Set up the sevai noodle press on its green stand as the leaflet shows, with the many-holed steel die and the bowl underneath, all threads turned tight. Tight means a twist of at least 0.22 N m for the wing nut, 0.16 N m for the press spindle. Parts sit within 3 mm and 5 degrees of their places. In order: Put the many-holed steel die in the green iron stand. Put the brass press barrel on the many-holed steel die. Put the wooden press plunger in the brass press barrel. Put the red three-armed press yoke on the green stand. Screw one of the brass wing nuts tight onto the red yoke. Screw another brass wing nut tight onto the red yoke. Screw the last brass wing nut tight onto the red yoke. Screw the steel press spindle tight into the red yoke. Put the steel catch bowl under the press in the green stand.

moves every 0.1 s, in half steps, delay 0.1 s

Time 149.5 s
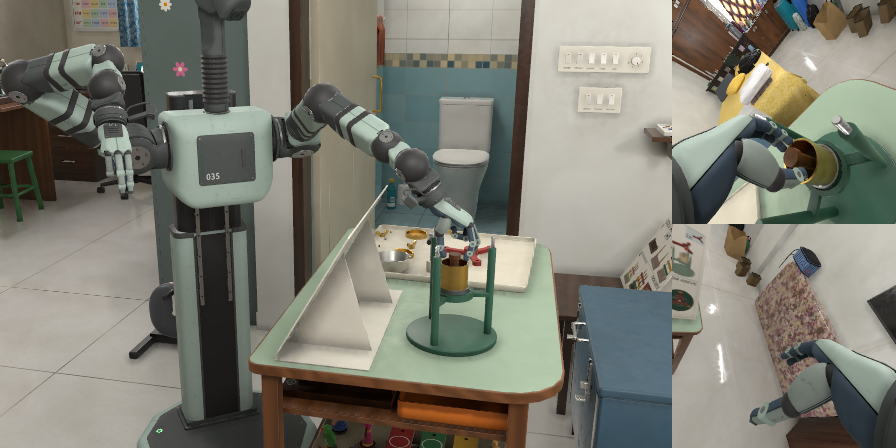C517 R397585599500600500532500405074t513496605i520583605m505583605r492534555e331541653 L561622608499600498401499514033t513484604i520438605m505438606r492466554e492554670

L536430568500470500500r500500501
L547448598500460500500
L552472615500454500500
L552494623500450500500e509482516
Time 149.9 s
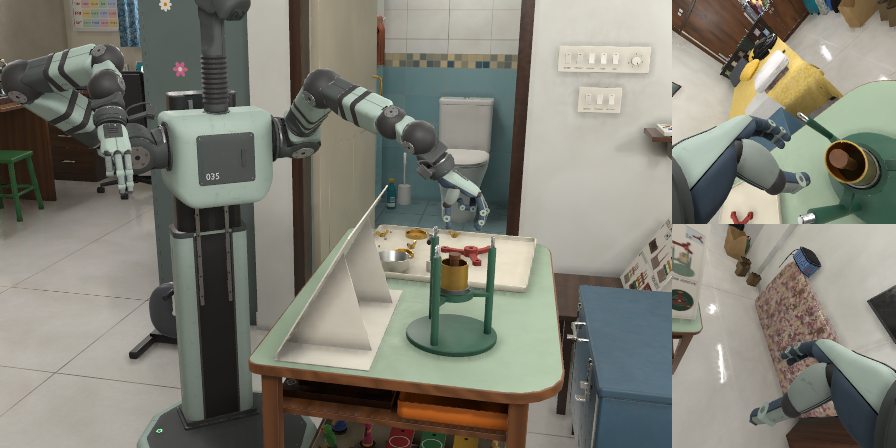C517 R396585599500600500532500405074t513496605i520583605m505583605r492534555e331541653 L567609620499600498400499495047t513490604i520431605m505431606r492466555e492546674

L547506622503450499500
L543514624503450499500
L541520625500450500500
L538524625500450500500
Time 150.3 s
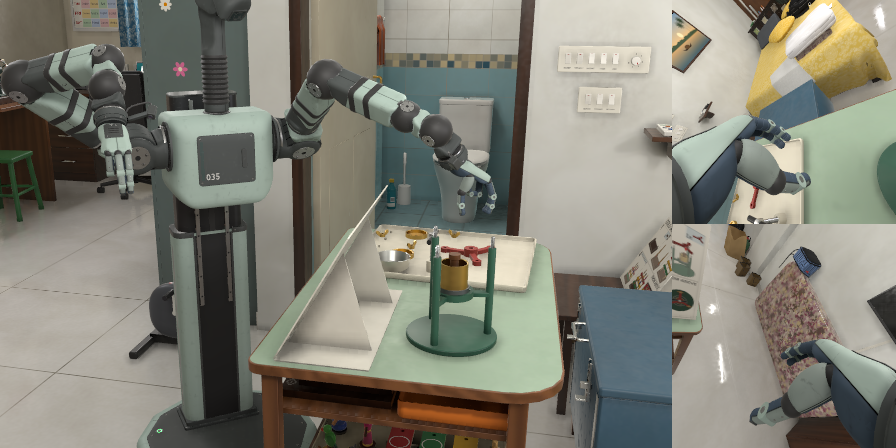C517 R397585599500600500532500405074t513496605i520583605m505583605r492534555e331541653 L577610645500600498408500461047t513491604i520431605m505431606r492466555e494542678

L533528625502452501500
L531530625503452499500
L527534623503452499500
L525538623500452500500
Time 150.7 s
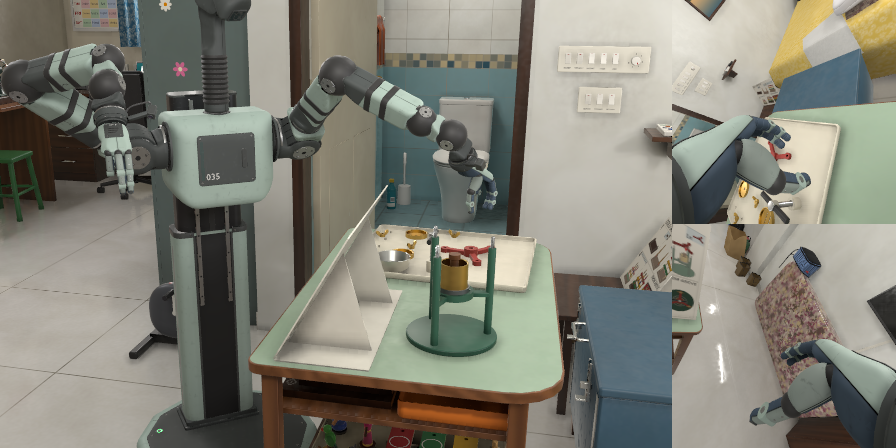C517 R397585599500600500532500405074t513496605i520583605m505583605r492534555e331541653 L584616671501600499427499431047t513491604i520431605m505431606r492466555e501541682

L523540622500454500500
L520542623500454500500
L516546622502454501500
L514552618502454501500
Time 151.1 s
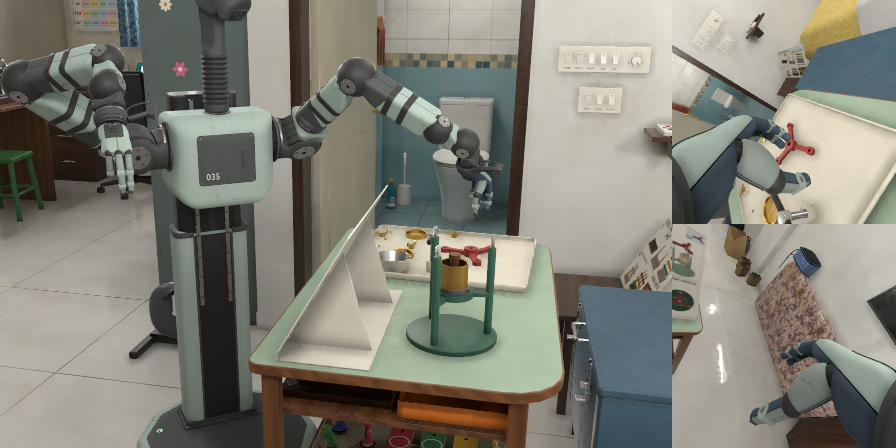C517 R397585599500600500532500405074t513496605i520583605m505583605r492534555e331541653 L589624696501600499455500411047t513491604i520431605m505431606r492466555e512542688

L512556617502456501500
L509562611500458500500
L504566604500462500500
L501568588500468500500
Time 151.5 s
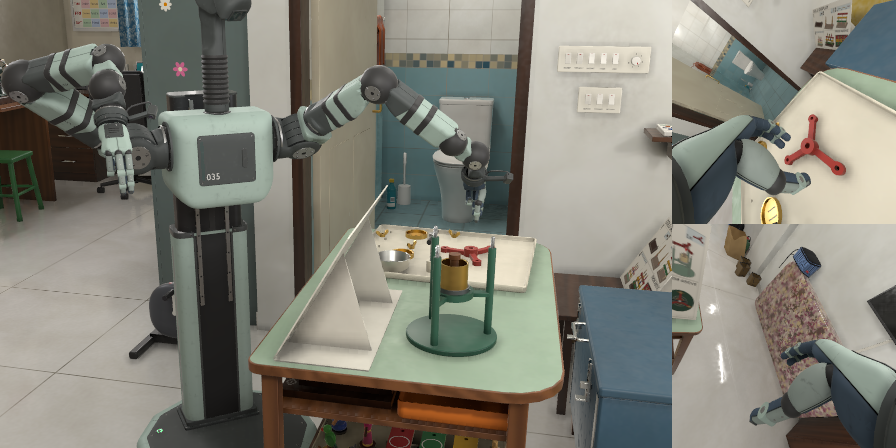C517 R397585599500600500532500405074t513496605i520583605m505583605r492534555e331541653 L592636721500600500485500401047t513491604i520431605m505431606r492466555e525548696

L501568566500476500500
L499560540501484498500
L498550521501492498500
L497532508
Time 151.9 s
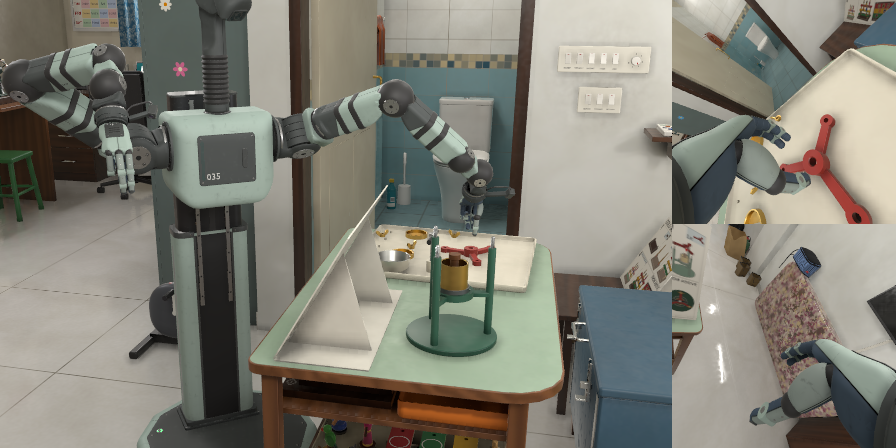C517 R397585599500600500532500405074t513496605i520583605m505583605r492534555e331541653 L592650735500600500504500400047t513491604i520431605m505431606r492466555e535557703

L498518503
L498508503
hold
L497500501
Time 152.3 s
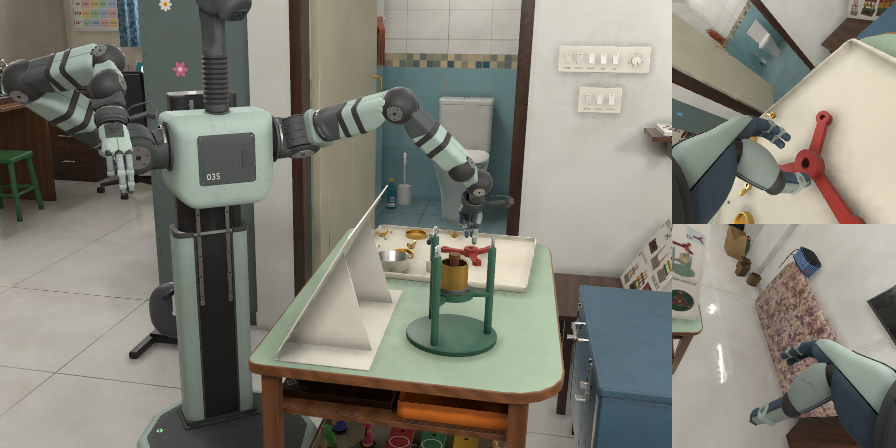C517 R397585599500600500532500405074t513496605i520583605m505583605r492534555e331541653 L592655736501600501505500400047t513491604i520431605m505431606r492466555e537561704

hold
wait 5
L498498499
L497498498
hold
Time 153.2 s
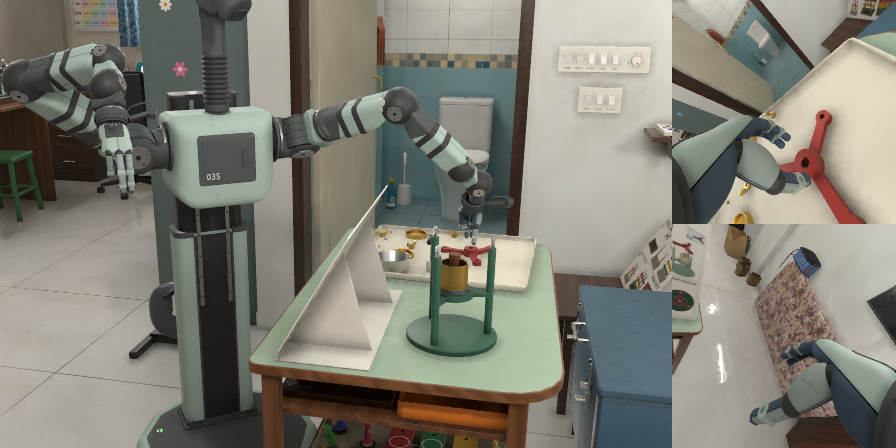C517 R397585599500600500532500405074t513496605i520583605m505583605r492534555e331541653 L592655736501600500505500400047t513491604i520431605m505431606r492466555e537561704

hold
hold
L497514501499498502500
L497528498499496502500
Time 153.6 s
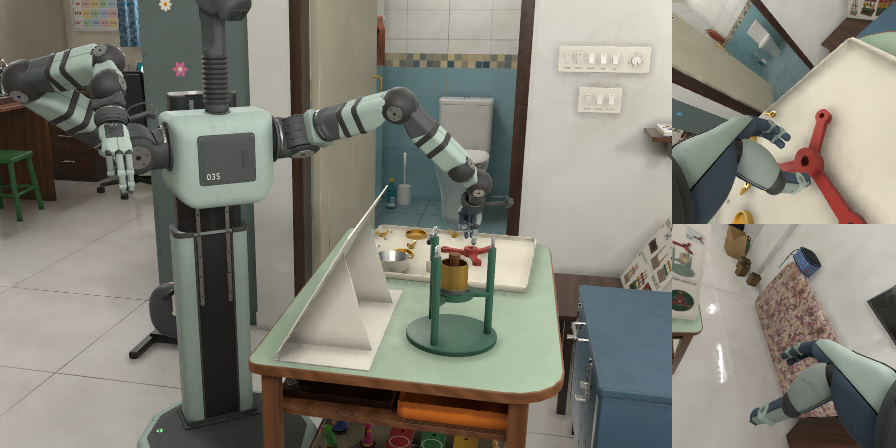C517 R397585599500600500532500405074t513496605i520583605m505583605r492534555e331541653 L592655736501600500505500400047t513491604i520431605m505431606r492466555e536561703

L498534499
L499526497
L497514501
hold
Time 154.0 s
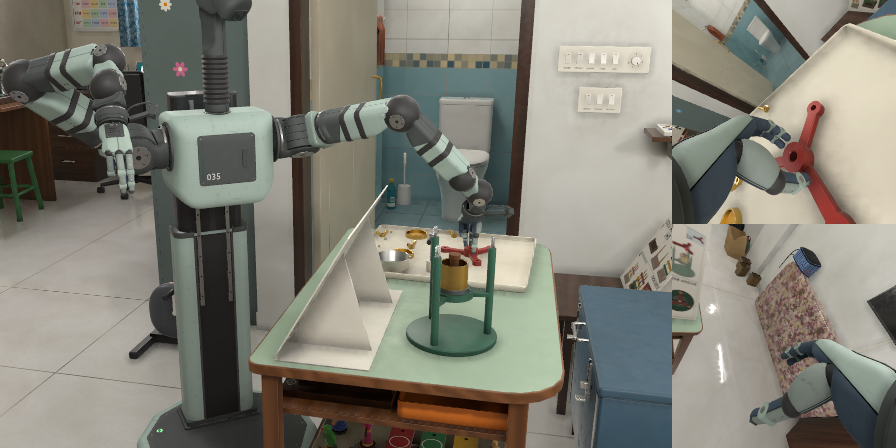C517 R397585599500600500532500405074t513496605i520583605m505583605r492534555e331541653 L592662735500600500506500400047t513491604i520431605m505431606r492466555e538566704

hold
L499498502
Lt500497500i500502500m500502500
Lt500494500i500505500m500505500
Lm500505500
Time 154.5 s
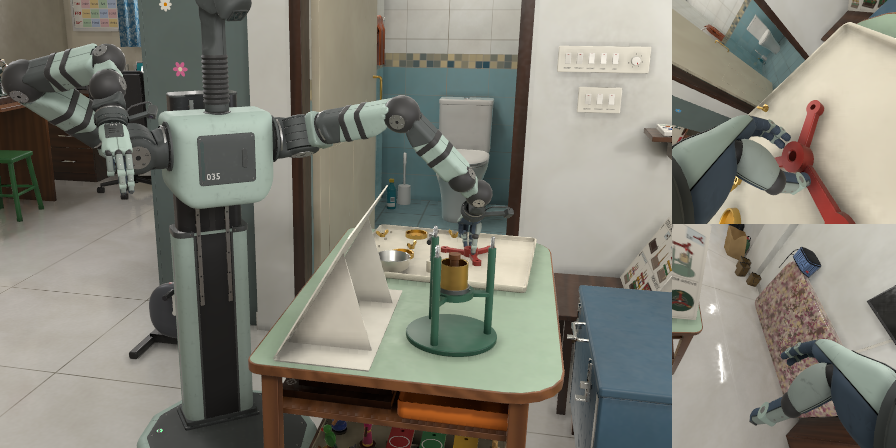C517 R397585599500600500532500405074t513496605i520583605m505583605r492534555e331541653 L592662735500600500506500400047t513490604i520431605m505431606r492466555e538566704

Lt500495500i500505500m500506500
Lt500496500i500505500m500506500
Lt500496500i500505500m500506500
Lt500496500i500505500m500503500
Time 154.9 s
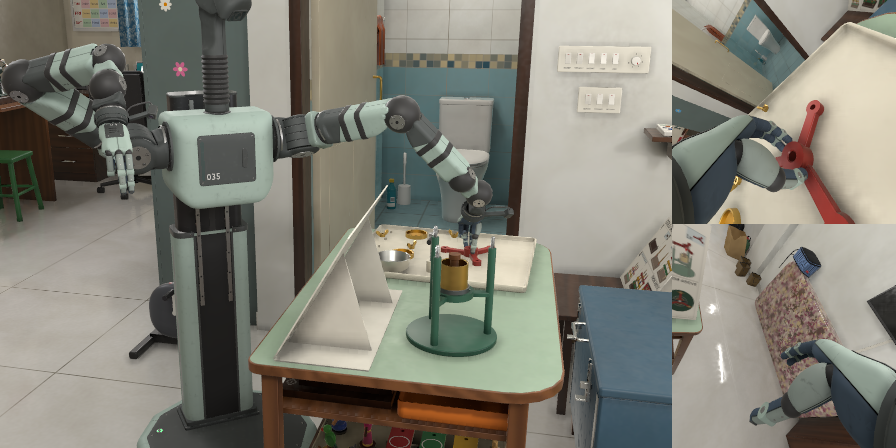C517 R397585599500600500532500405074t513496605i520583605m505583605r492534555e331541653 L592662735500600500506500400034t513484605i520437605m505438606r492466555e538566704

Lt500499500i500501500
Lt501490498i499504499m500506498r500500499
Lt501480495i499509498m500510496r500500497
Lt502474492i499513497m500513495
hold
Lt502475492i498514496m500514495r500500498
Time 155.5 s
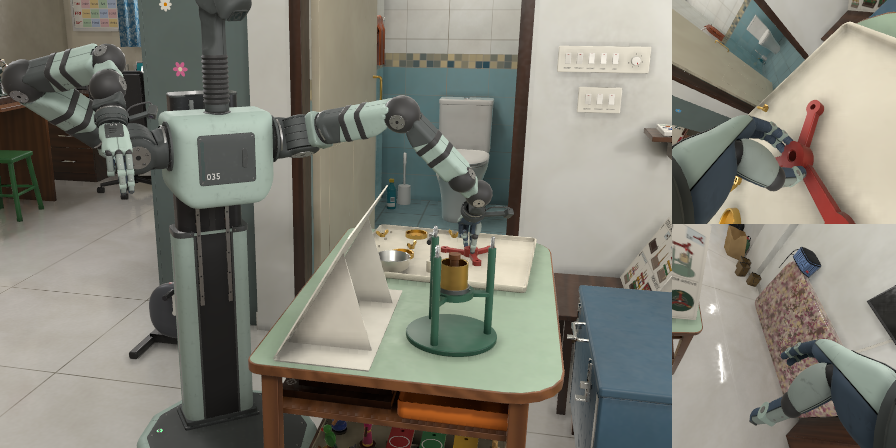C517 R397585599500600500532500405074t513496605i520583605m505583605r492534555e331541653 L592662735500600500506500400029t513482604i520440605m505441605r492466553e538566704

Lr500500498
Lr500500498
L498494499
L498466496500504500500r500500498e486476488
L495432487500510500500e474450482
L489402463498524499500e453424470
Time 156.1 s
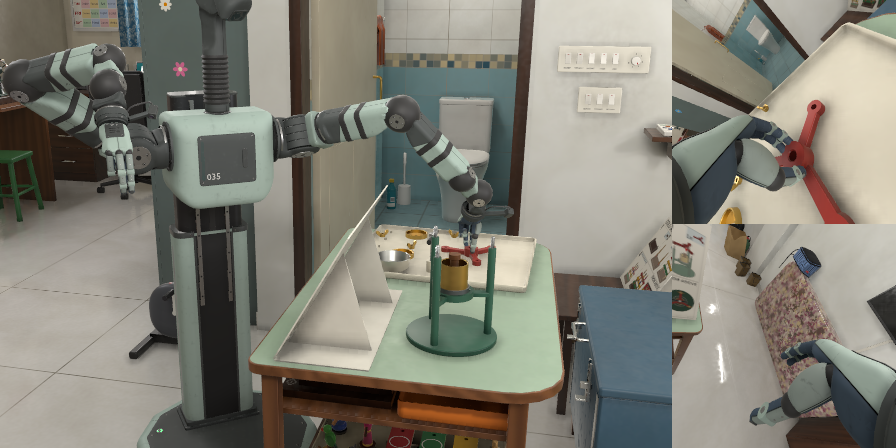C517 R397585599500600500532500405074t513496605i520583605m505583605r492534555e331541653 L592660735499600500505500400028t513482604i520440605m505441605r492466550e538565703

L480388438498540499500t503475492r500499498e432414461
L476388418501554498500
L472398406501560498500
L474410397500564500500
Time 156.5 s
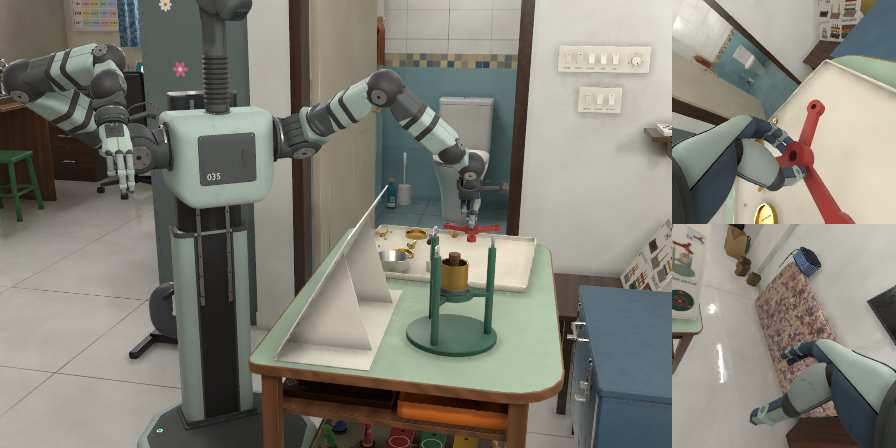C517 R397585599500600500532500405074t513496605i520583605m505583605r492534555e331541653 L589640723500600500479500402028t513482604i520440605m505441605r492465548e524548696

L471418393500568500500r500499499
L471424390500572500500
L469426386500572500500
L470430385499572502500
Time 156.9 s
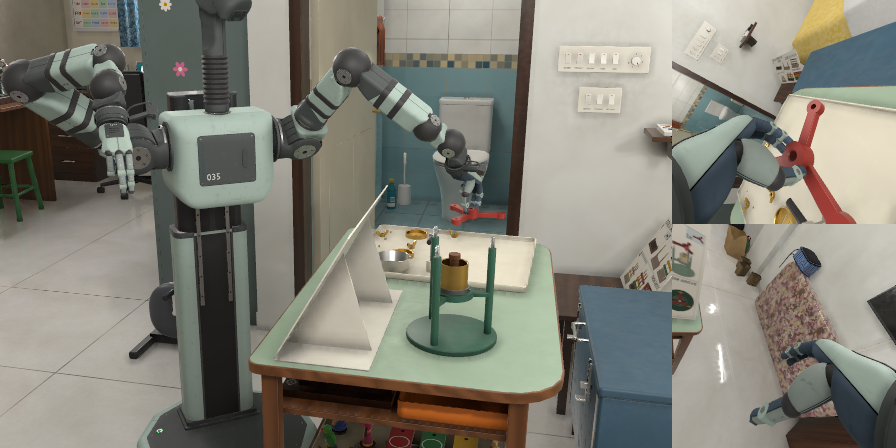C517 R397585599500600500532500405074t513496605i520583605m505583605r492534555e331541653 L584623700500600500436500423028t513482604i520440605m505441605r492464547e505536690

L470434385499574502500
L470438385498574499500
L471440383498574499500
L471444383497574501500
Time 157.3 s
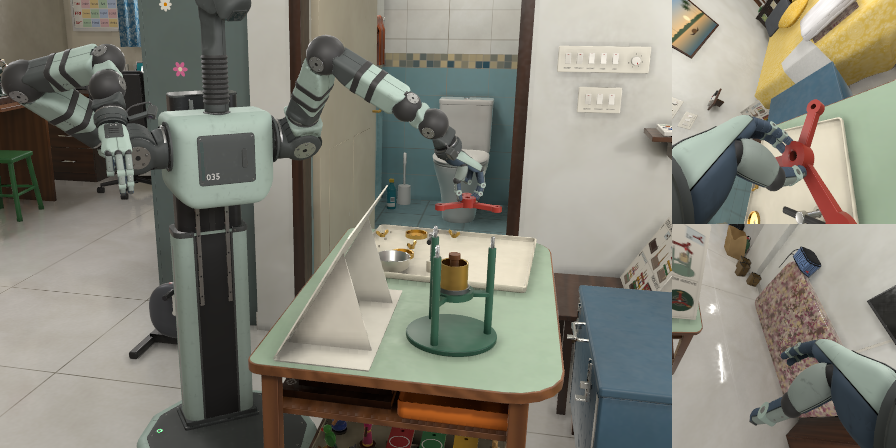C517 R397585599500600500532500405074t513496605i520583605m505583605r492534555e331541653 L578610676500600500406500466028t513482604i520440605m505441605r492464547e491529690

L471446383497574501500
L470450385498574499500
L471454383500574500500e511504498
L471460383499574502500e526510494
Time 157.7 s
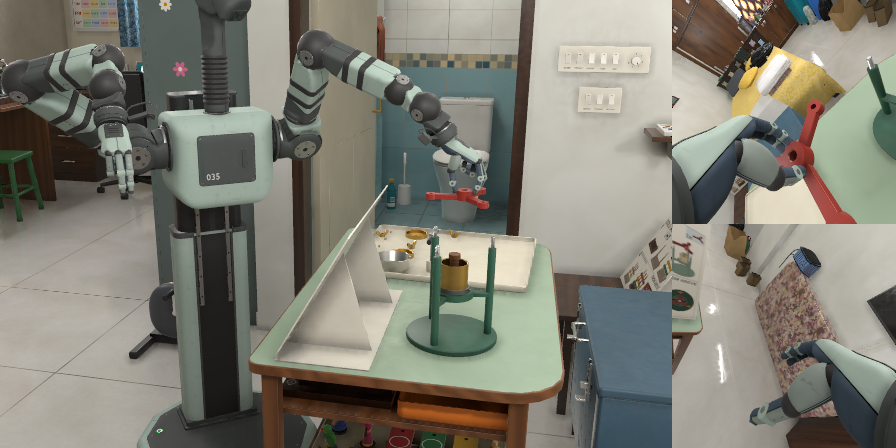C517 R397585599500600500532500405074t513496605i520583605m505583605r492534555e331541653 L572599651500600500402500519028t513482604i520440605m505441605r492464547e487527692

L471466383497574501500
L471476386497574501500
L474486390497572501500
L476506404499562502500
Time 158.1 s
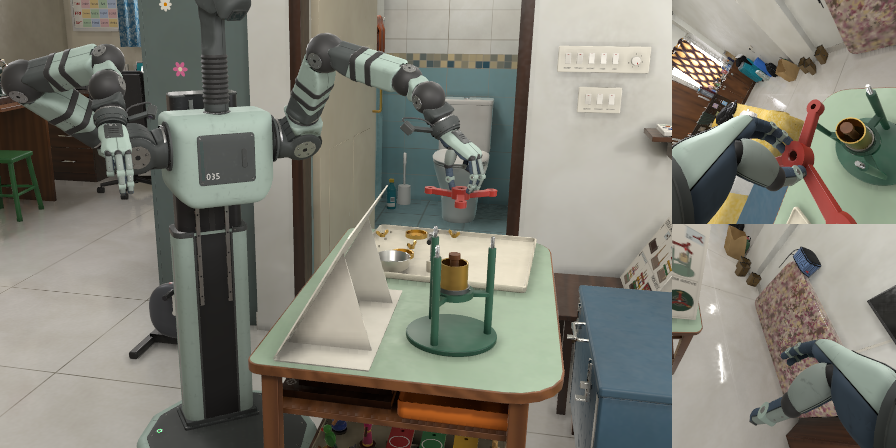C517 R397585599500600500532500405074t513496605i520583605m505583605r492534555e331541653 L566593626500600500425500566028t513482604i520440605m505441605r492464547e494529690

L481526422499550502500
L487538452499532502500
L493540478497518501500
L496528495
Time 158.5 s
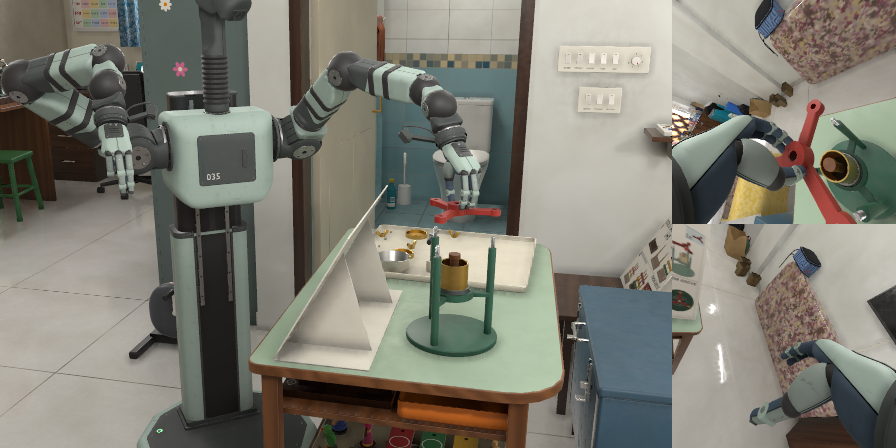C517 R397585599500600500532500405074t513496605i520583605m505583605r492534555e331541653 L562597609500600501454499589028t513482604i520440605m505441605r492464547e505539686

L498514503
L499504504
Lt501474492m500512496
hold
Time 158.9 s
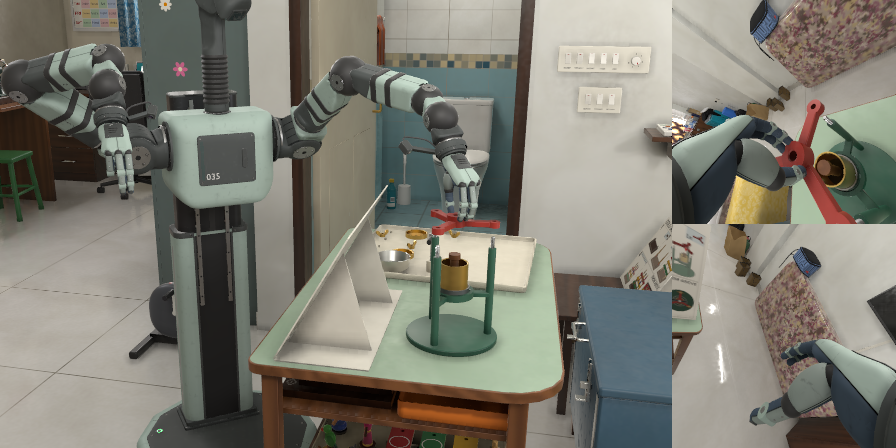C517 R397585599500600500532500405074t513496605i520583605m505583605r492534555e331541653 L561602608500600500457500590028t513482604i520440605m505441605r492464547e506541685

hold
hold
L498494503
L497494505
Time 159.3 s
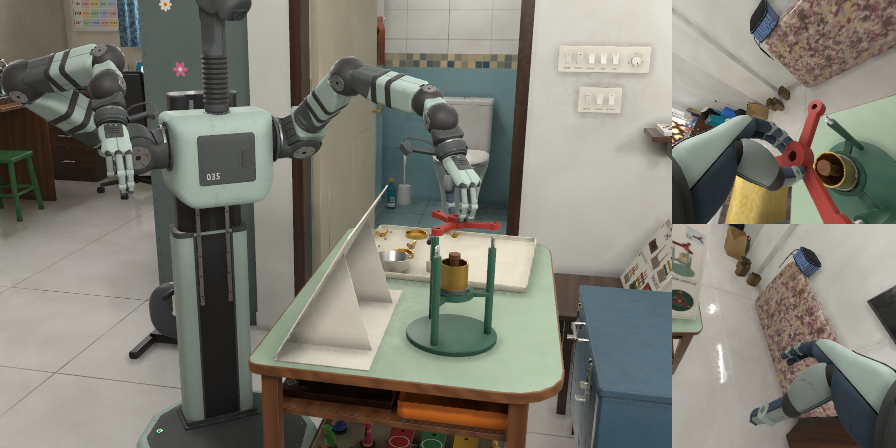C517 R397585599500600500532500405074t513496605i520583605m505583605r492534555e331541653 L562602608500600500457500590028t512481604i520440605m505441606r492464547e506541684

L497494505
hold
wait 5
Lt503475491m499513495
hold
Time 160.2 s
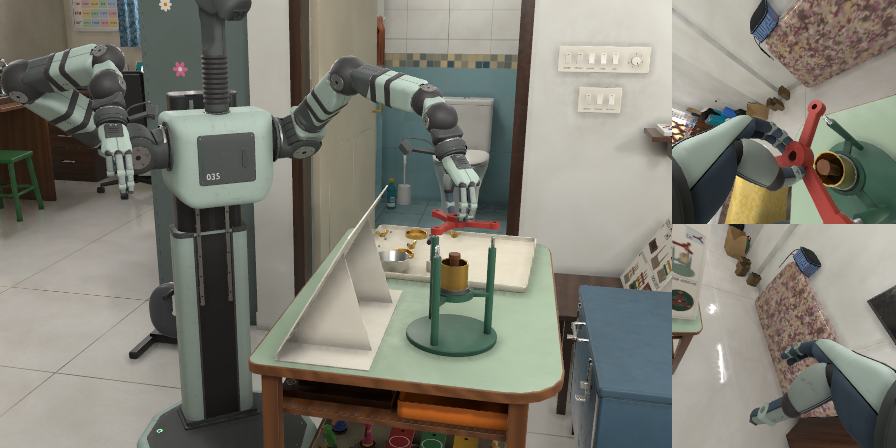C517 R397585599500600500532500405074t513496605i520583605m505583605r492534555e331541653 L561602608500600500457500590028t512481604i520440605m505441606r492464547e506541685

L499498504
L499504504501498498500
L499508504
L498508503501496498500
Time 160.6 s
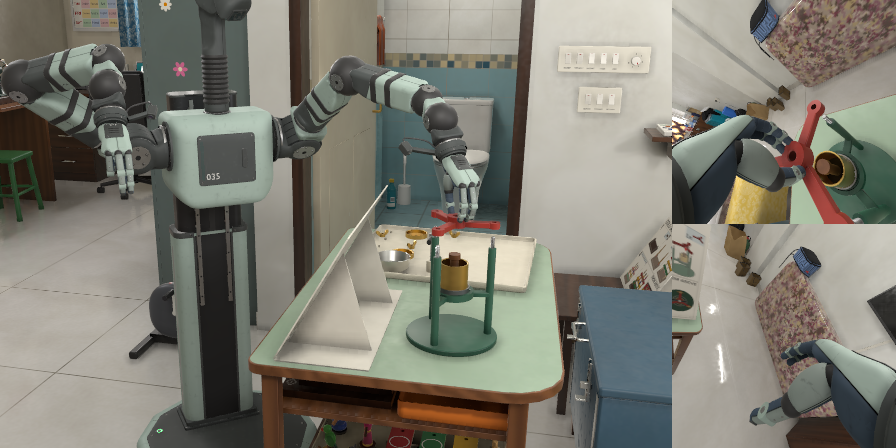C517 R397585599500600500532500405074t513496605i520583605m505583605r492534555e331541653 L562603608500600500456500590028t512481604i520440605m504441605r492464547e506541684

L498506503501496498500
L498504503501496496500
L499504504
L498504503
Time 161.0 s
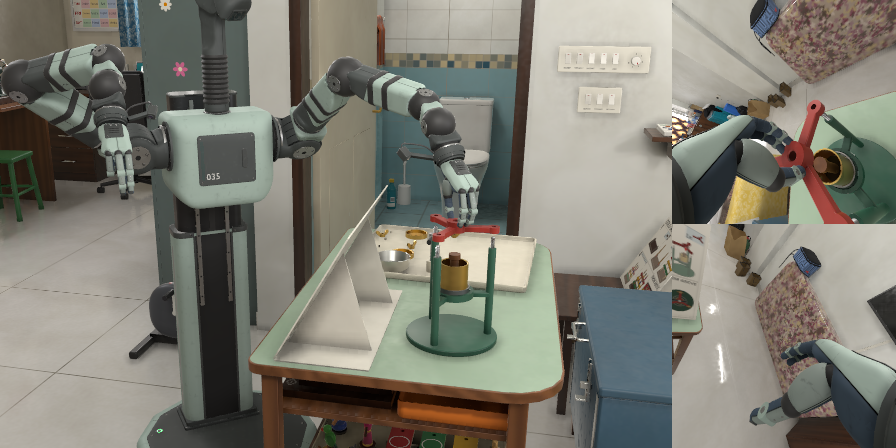C517 R397585599500600500532500405074t513496605i520583605m505583605r492534555e331541653 L561605608502600501454500589028t512481604i520440605m504441605r492464547e504541683

L498504503
L498504503
L499504504
L499504504
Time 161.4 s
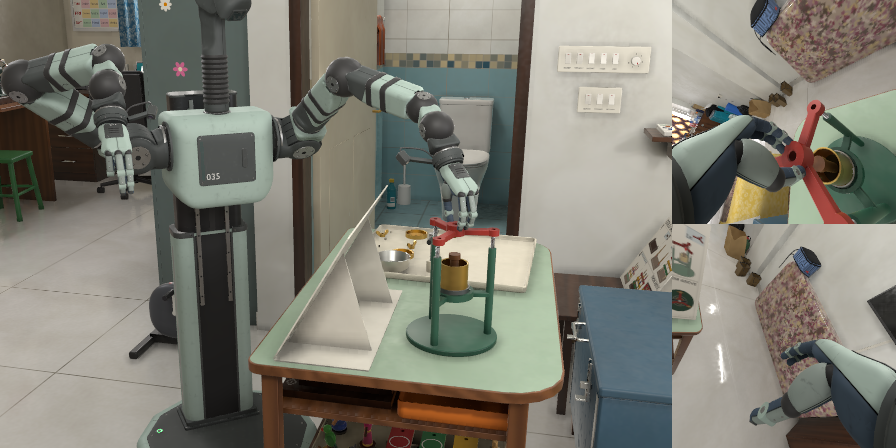C517 R397585599500600500532500405074t513496605i520583605m505583605r492534555e331541653 L561607608502600501454500589028t512481604i520440605m504441605r492464547e504542683

L499504502
L499504502
L499506502
L499506504
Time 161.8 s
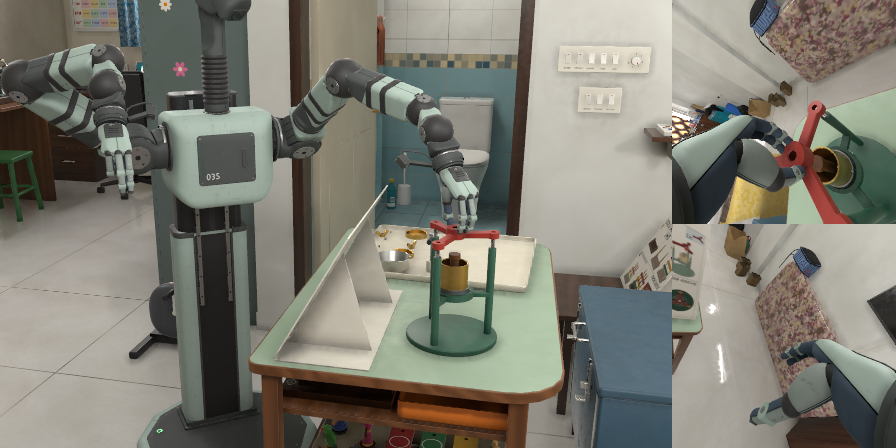C517 R397585599500600500532500405074t513496605i520583605m505583605r492534555e331541653 L561609608502600501454500589028t512481604i520440605m504442605r492464547e504542682

L499508504
L499506504
L498506503
L498506503
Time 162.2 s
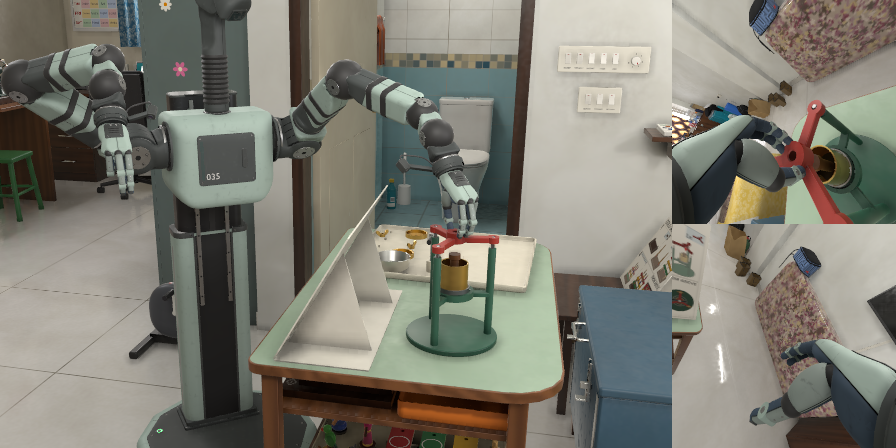C517 R397585599500600500532500405074t513496605i520583605m505583605r492534555e331541653 L561611609502600501454500589028t512481604i520440605m504442605r492464547e504543682

L498506503
L501504503
L501502503
L499500504
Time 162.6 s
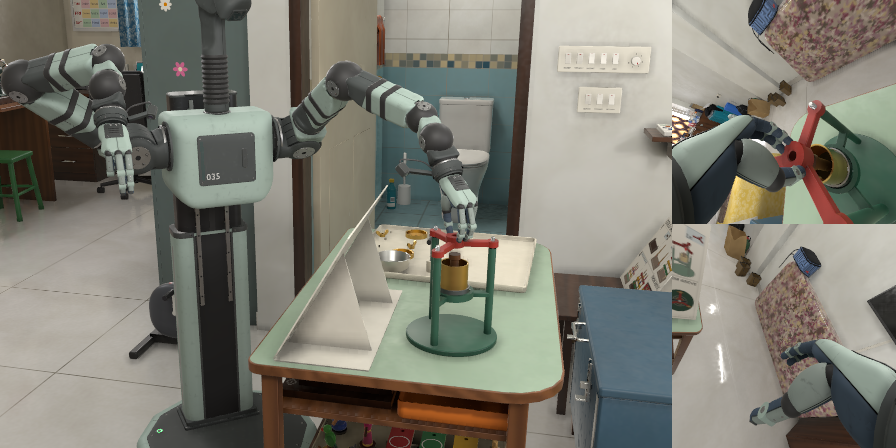C517 R397585599500600500532500405074t513496605i520583605m505583605r492534555e331541653 L561613608502600501454500589028t512481604i520440605m504442605r492464547e504544681

L498500503
L498500503
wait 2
L499504502t502486497i499508498m501507498
Lt500499500i500501500m500501500
L498504503t500501500i500499500m500499500
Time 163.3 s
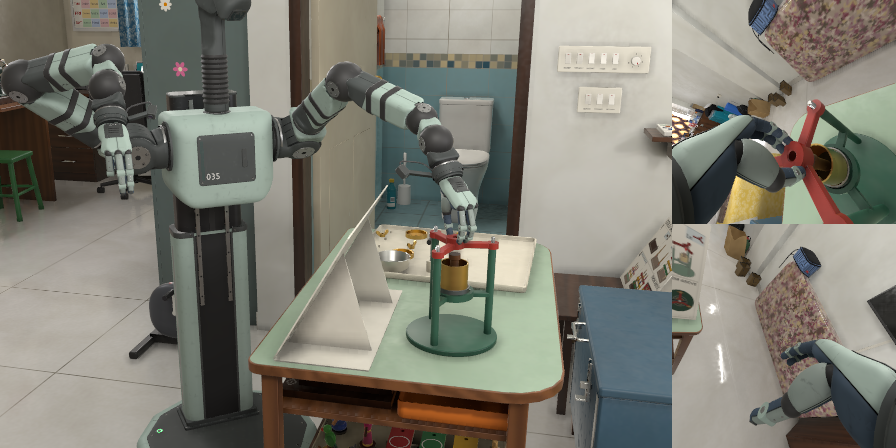C517 R397585599500600500532500405074t513496605i520583605m505583605r492534555e331541653 L561614608503600501454501589029t512482604i520440605m504441605r492464547e504544681

Li500499500
Li500499500m500499500
Lt500501500i500499500m500499500
Lt500505500i500496500m500496500
Lt501509500i500492500m500491499r500501504
Lt501511500m501491499r500502505
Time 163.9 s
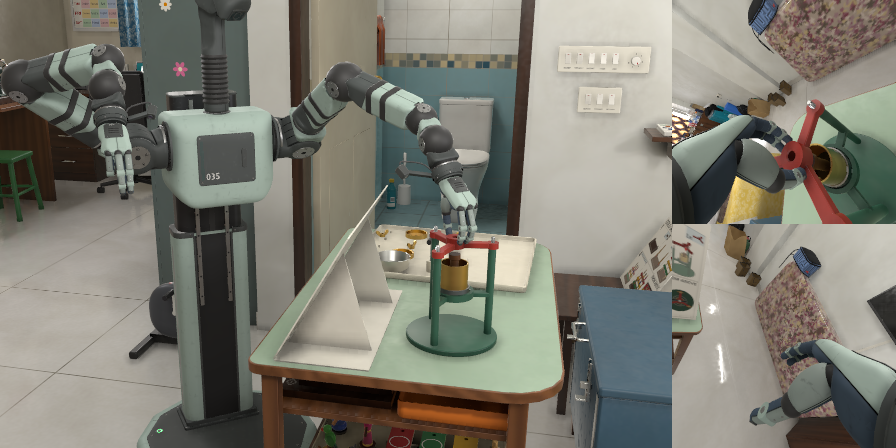C517 R397585599500600500532500405074t513496605i520583605m505583605r492534555e331541653 L561614608503600501454500589036t512485604i520436605m504437606r492464547e504544681

Lt501510500i500496500m501494500r500502506
Lt501507500m501498500r500501505
L501484503
L501454503m500501500r500500502
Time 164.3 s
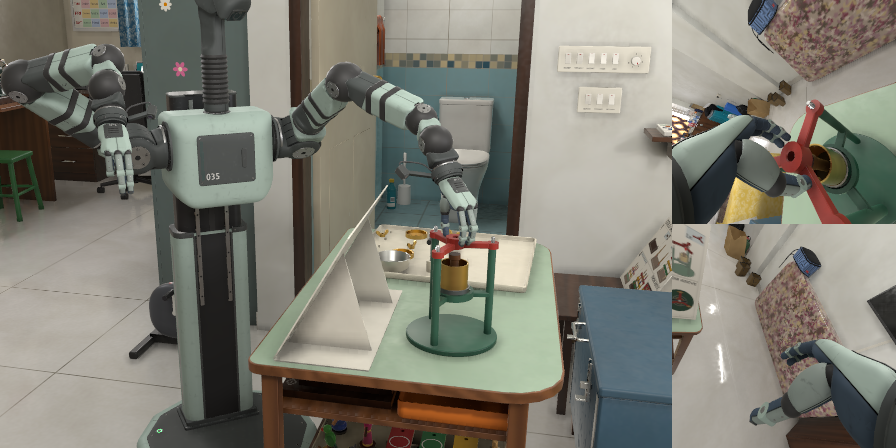C517 R397585599500600500532500405074t513496605i520583605m505583605r492534555e331541653 L561614608502600501454500589052t513494604i520430605m505430605r492466554e504544681

L501434503t500498501
L499434504t500496500r500500501
L499456504
Lt499497500
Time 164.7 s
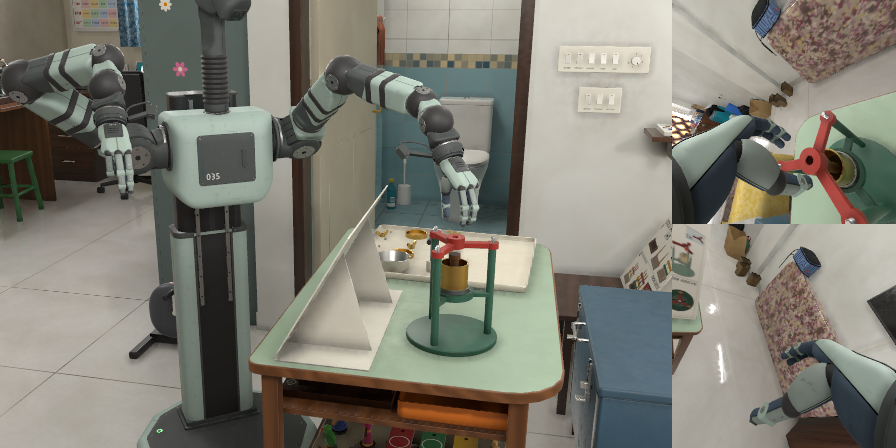C517 R397585599500600500532500405074t513496605i520583605m505583605r492534555e331541653 L561602609503600501454500589050t513493604i520430605m505431605r492466555e504541683

hold
hold
L501498503
hold
B500500501
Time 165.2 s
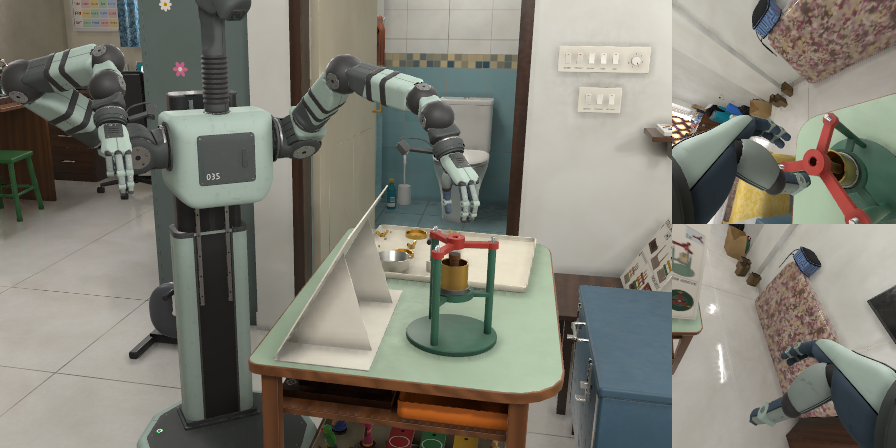C517 R397585599500600500532500405074t513496605i520583605m505583605r492534555e331541653 L561601609502600501454500589048t512491604i520430605m505431605r492466555e504540684

B500499507
B501498518
B501497531
B501496544
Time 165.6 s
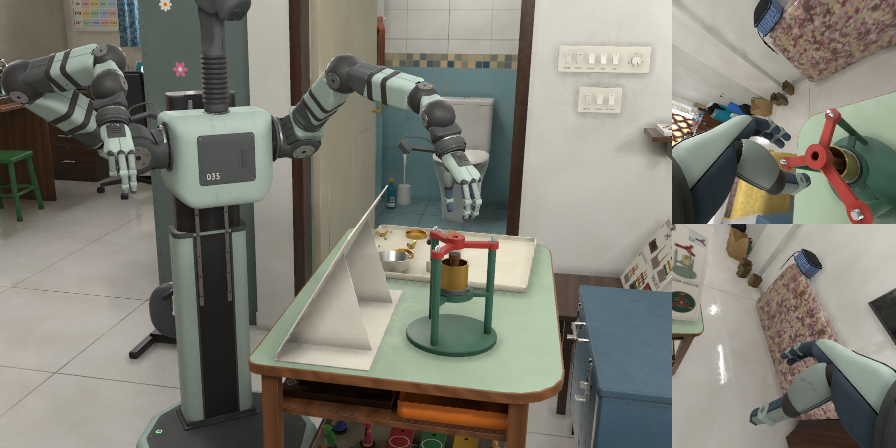C517 R399585598500600500534500406074t513496605i520583605m505583605r492534555e333541651 L564601612502600501452500588048t512491604i520430605m505431605r492466555e505540686

B502495555
B503494563
B503493570
B502492576
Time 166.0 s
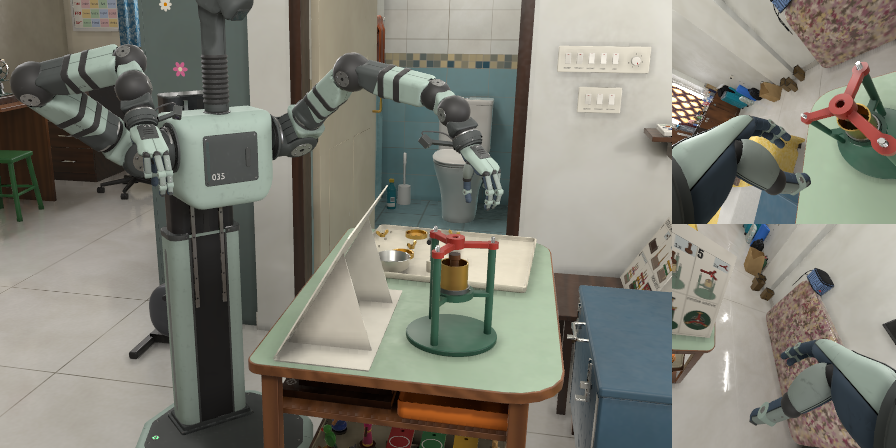C517 R417585595500600500548500412074t513496605i520583605m505583605r492534555e344541638 L578601633502600501439500580048t512491604i520430605m505431605r492466555e509540697

B503492580
B503492581
B503492580
L499500502 B503493577
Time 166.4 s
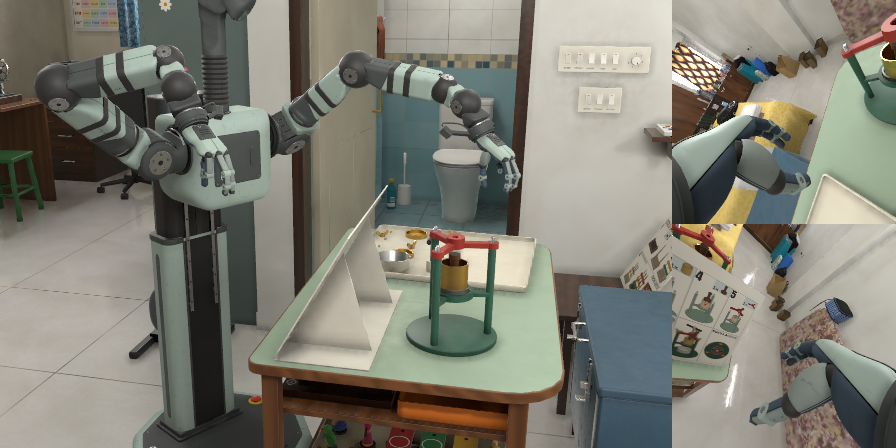C517 R445585596500600500566500425074t513496605i520583605m505583605r492534555e364541621 L593601669502600502423500564048t512491604i520430605m505431605r492466555e511540716

B503493572
B502494564
B502495555
B502496545
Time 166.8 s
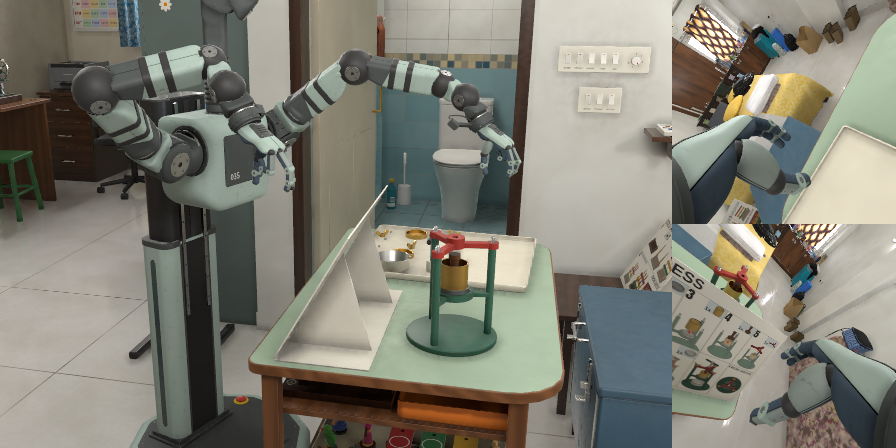C517 R470585602500600500581500441074t513496605i520583605m505583605r492534555e385541609 L600601704501600502411500546048t512491604i520430605m505431605r492466555e509540733

B501497534
B500498521
hold
hold
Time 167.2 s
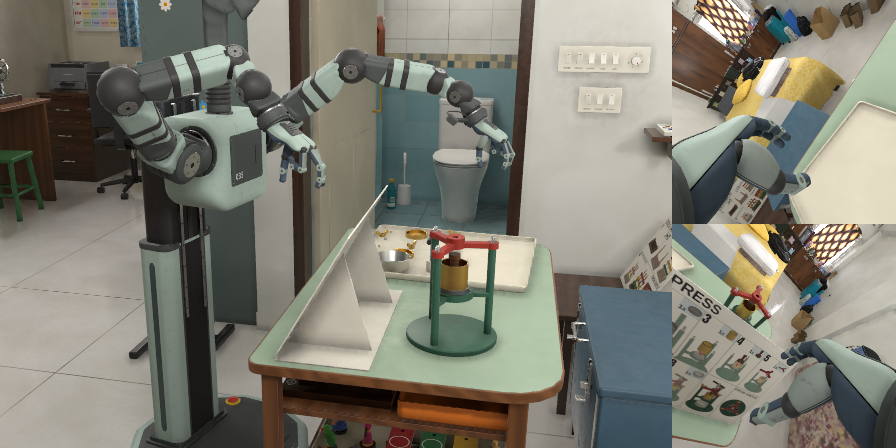C517 R482585608500600500586500449074t513496605i520583605m505583605r492534555e397541606 L600601722501600502407500537048t512491604i520430605m505431605r492466555e507540742

hold
hold
hold
hold
